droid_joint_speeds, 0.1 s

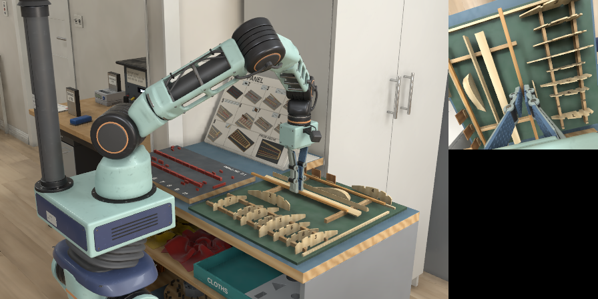R joints -130 -55 -120 99 -55 61 -61, 536 -83 80, 0 0 -100, -100 -1 0, 7. Torso joints 430. Base. Camera -592 -1081 701, 62 72 -33, 76 -65 -1

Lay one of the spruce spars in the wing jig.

[-0.02, 0.11, 0.10, 0.06, 0.08, 0.06, 0.08, 1.00, 0.000, 0.000, 0.000, 0.00]
